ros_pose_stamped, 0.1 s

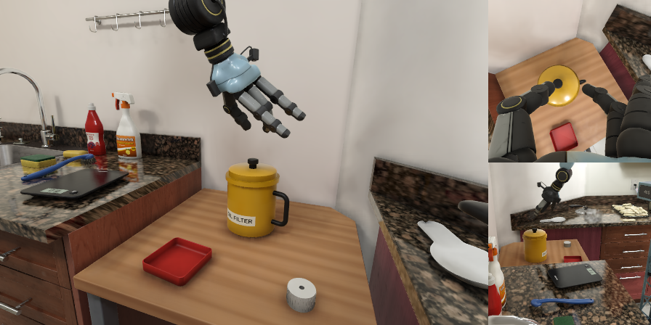R 511 -564 311, 34 -45 -82, -77 -63 3, 51, tips 0 -40 176, 30 121 160, 0 34 178, -30 121 160. Camera -112 -523 368, 97 -2 -25, -2 -100 3
pose: {position: {x: 0.5112, y: -0.5638, z: 0.3105}, orientation: {x: 0.865, y: -0.404, z: 0.264, w: 0.139}}
gripper: {position: 0.0509}
thumb: {thumb_x: 0.0000, thumb_y: -0.0399, thumb_z: 0.1759}
index: {index_x: 0.0303, index_y: 0.1212, index_z: 0.1601}
middle: {middle_x: 0.0000, middle_y: 0.0342, middle_z: 0.1777}
ring: {ring_x: -0.0303, ring_y: 0.1212, ring_z: 0.1601}

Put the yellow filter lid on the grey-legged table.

pose: {position: {x: 0.5391, y: -0.5615, z: 0.3065}, orientation: {x: 0.873, y: -0.402, z: 0.247, w: 0.123}}
gripper: {position: 0.0505}
thumb: {thumb_x: 0.0000, thumb_y: -0.0375, thumb_z: 0.1759}
index: {index_x: 0.0303, index_y: 0.1257, index_z: 0.1566}
middle: {middle_x: 0.0000, middle_y: 0.0358, middle_z: 0.1785}
ring: {ring_x: -0.0303, ring_y: 0.1257, ring_z: 0.1566}
